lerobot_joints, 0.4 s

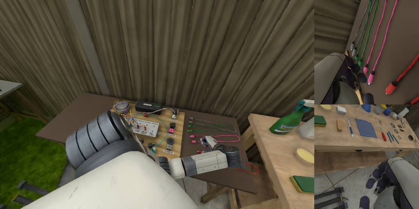R joints -46 70 68 124 79 -79 16, 392 -471 1203, 0 0 -100, 100 0 0, 6, tips 18 32 106, 18 62 108, 7 44 74, -10 40 66, -22 39 59. L joints 17 -1 -22 80 -42 -97 45, 512 226 860, -32 39 -86, -78 -63 0, 10, tips 18 -29 106, 18 -65 108, 6 -44 75, -10 -40 66, -21 -39 60. Torso joints 842. Base. Head 58 43. Camera 93 70 1558, 38 62 -69, 85 -52 0
{"right_j1.pos": -45.6, "right_j2.pos": 69.6, "right_j3.pos": 67.5, "right_j4.pos": 124.3, "right_j5.pos": 78.9, "right_j6.pos": -79.0, "right_j7.pos": 15.5, "right_grip.pos": 7, "right_thumb_x.pos": 18.1, "right_thumb_y.pos": 31.5, "right_thumb_z.pos": 106.2, "right_index_x.pos": 18.2, "right_index_y.pos": 62.4, "right_index_z.pos": 107.9, "right_middle_x.pos": 6.6, "right_middle_y.pos": 43.5, "right_middle_z.pos": 73.9, "right_ring_x.pos": -9.8, "right_ring_y.pos": 40.3, "right_ring_z.pos": 66.0, "right_little_x.pos": -21.5, "right_little_y.pos": 39.5, "right_little_z.pos": 59.4, "left_j1.pos": 16.8, "left_j2.pos": -1.2, "left_j3.pos": -21.8, "left_j4.pos": 79.7, "left_j5.pos": -41.8, "left_j6.pos": -97.4, "left_j7.pos": 44.8, "left_grip.pos": 11, "left_thumb_x.pos": 17.6, "left_thumb_y.pos": -29.3, "left_thumb_z.pos": 106.2, "left_index_x.pos": 18.1, "left_index_y.pos": -64.9, "left_index_z.pos": 107.7, "left_middle_x.pos": 6.0, "left_middle_y.pos": -44.0, "left_middle_z.pos": 74.6, "left_ring_x.pos": -9.8, "left_ring_y.pos": -40.1, "left_ring_z.pos": 65.8, "left_little_x.pos": -21.1, "left_little_y.pos": -39.1, "left_little_z.pos": 59.6, "t1.pos": 842.2, "forward.pos": 0.0, "left.pos": 0.0, "turn_left.pos": 0.0, "pan.pos": 58.4, "tilt.pos": 43.5}

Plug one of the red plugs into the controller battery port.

{"right_j1.pos": -45.6, "right_j2.pos": 69.7, "right_j3.pos": 67.4, "right_j4.pos": 124.2, "right_j5.pos": 78.8, "right_j6.pos": -79.0, "right_j7.pos": 15.6, "right_grip.pos": 7, "right_thumb_x.pos": 18.0, "right_thumb_y.pos": 31.3, "right_thumb_z.pos": 106.3, "right_index_x.pos": 18.2, "right_index_y.pos": 62.0, "right_index_z.pos": 107.4, "right_middle_x.pos": 6.6, "right_middle_y.pos": 43.9, "right_middle_z.pos": 73.6, "right_ring_x.pos": -9.8, "right_ring_y.pos": 40.2, "right_ring_z.pos": 65.6, "right_little_x.pos": -21.5, "right_little_y.pos": 39.5, "right_little_z.pos": 59.2, "left_j1.pos": 22.1, "left_j2.pos": -1.8, "left_j3.pos": -26.5, "left_j4.pos": 66.8, "left_j5.pos": -42.3, "left_j6.pos": -100.0, "left_j7.pos": 47.4, "left_grip.pos": 11, "left_thumb_x.pos": 17.6, "left_thumb_y.pos": -29.1, "left_thumb_z.pos": 106.2, "left_index_x.pos": 18.0, "left_index_y.pos": -65.0, "left_index_z.pos": 107.6, "left_middle_x.pos": 6.0, "left_middle_y.pos": -44.0, "left_middle_z.pos": 74.7, "left_ring_x.pos": -9.9, "left_ring_y.pos": -40.2, "left_ring_z.pos": 65.3, "left_little_x.pos": -20.8, "left_little_y.pos": -39.1, "left_little_z.pos": 59.7, "t1.pos": 842.2, "forward.pos": 0.2, "left.pos": -0.1, "turn_left.pos": 0.0, "pan.pos": 58.3, "tilt.pos": 43.5}
